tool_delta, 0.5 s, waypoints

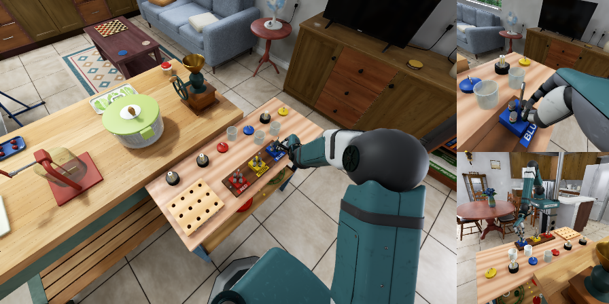R 234 723 500, -37 87 33, 61 -3 79, 2, tips 15 34 124, 16 58 125, 7 45 63. Base. Head 50 57. Camera 805, 0 84 54, 100 0 0

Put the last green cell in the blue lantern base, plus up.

R491500517500500500498t501510497i501491497m500500500 B500500500
